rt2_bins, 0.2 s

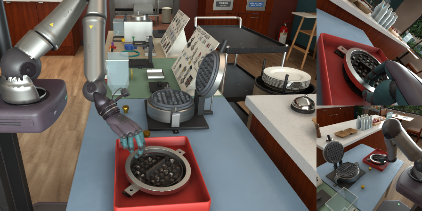R 416 -96 42, 18 -15 -97, 75 -61 23, 11, tips 15 34 124, 23 60 126, 6 61 125, -9 40 59, -21 39 54. Base. Camera 468 -865 581, 2 90 -44, 100 -1 2

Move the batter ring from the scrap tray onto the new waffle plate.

0 128 128 143 126 127 128 255 128 128 128 128 128 128 128 128 128 128 129 127 128 129 127 128 128 128
